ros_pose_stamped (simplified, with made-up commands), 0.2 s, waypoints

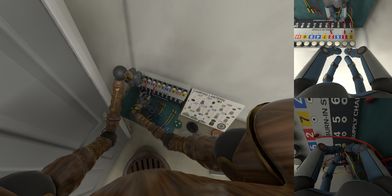R 761 -142 72, 80 -59 -12, 35 62 -70, 32, tips 0 -23 179, 24 0 179, 0 28 181, -23 0 179. L 710 -59 369, 54 -40 -75, 0 88 -47, 20, tips 0 20 179, 20 0 179, 0 -20 179, -20 0 179. Base. Head -10 54. Camera 109 -13 945, 57 -11 -81, -18 -98 0
right_pose: {position: {x: 0.7614, y: -0.1420, z: 0.0722}, orientation: {x: -0.056, y: 0.746, z: -0.434, w: 0.502}}
right_gripper: {position: 0.0320}
right_thumb: {thumb_x: 0.0000, thumb_y: -0.0234, thumb_z: 0.1788}
right_index: {index_x: 0.0236, index_y: -0.0003, index_z: 0.1795}
right_middle: {middle_x: 0.0000, middle_y: 0.0282, middle_z: 0.1808}
right_ring: {ring_x: -0.0232, ring_y: -0.0003, ring_z: 0.1789}
left_pose: {position: {x: 0.7105, y: -0.0586, z: 0.3687}, orientation: {x: -0.070, y: 0.931, z: -0.234, w: 0.270}}
left_gripper: {position: 0.0199}
left_thumb: {thumb_x: 0.0000, thumb_y: 0.0196, thumb_z: 0.1787}
left_index: {index_x: 0.0199, index_y: 0.0001, index_z: 0.1786}
left_middle: {middle_x: 0.0002, middle_y: -0.0199, middle_z: 0.1787}
left_ring: {ring_x: -0.0200, ring_y: 0.0003, ring_z: 0.1789}
base: {forward: 0.0000, left: 0.0000, turn_left: 0.000}
head: {pan: -0.183, tilt: 0.948}

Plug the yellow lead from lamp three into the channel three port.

right_pose: {position: {x: 0.7488, y: -0.1322, z: 0.0804}, orientation: {x: -0.055, y: 0.745, z: -0.435, w: 0.503}}
right_gripper: {position: 0.0314}
right_thumb: {thumb_x: 0.0000, thumb_y: -0.0235, thumb_z: 0.1789}
right_index: {index_x: 0.0238, index_y: -0.0001, index_z: 0.1789}
right_middle: {middle_x: 0.0000, middle_y: 0.0262, middle_z: 0.1788}
right_ring: {ring_x: -0.0234, ring_y: -0.0001, ring_z: 0.1789}
left_pose: {position: {x: 0.7102, y: -0.0583, z: 0.3689}, orientation: {x: -0.070, y: 0.931, z: -0.234, w: 0.270}}
left_gripper: {position: 0.0198}
left_thumb: {thumb_x: 0.0000, thumb_y: 0.0201, thumb_z: 0.1787}
left_index: {index_x: 0.0207, index_y: 0.0005, index_z: 0.1793}
left_middle: {middle_x: 0.0002, middle_y: -0.0198, middle_z: 0.1787}
left_ring: {ring_x: -0.0199, ring_y: 0.0003, ring_z: 0.1789}
base: {forward: 0.0002, left: -0.0001, turn_left: 0.000}
head: {pan: -0.182, tilt: 0.947}
